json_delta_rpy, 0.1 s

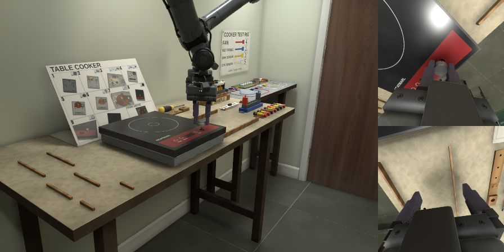R 460 -203 913, 0 0 -100, 98 -18 0, 94. L 338 31 895, 0 0 -100, -94 -34 0, 29. Base. Camera -86 944 1195, 44 -85 -30, -89 -46 2

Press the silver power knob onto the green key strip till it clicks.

{"left": {"position": {"x": -0.5, "y": -1.1, "z": -0.6}, "rotation": {"roll": 0.2, "pitch": 0.2, "yaw": 0.0}, "grip": 0.01}}
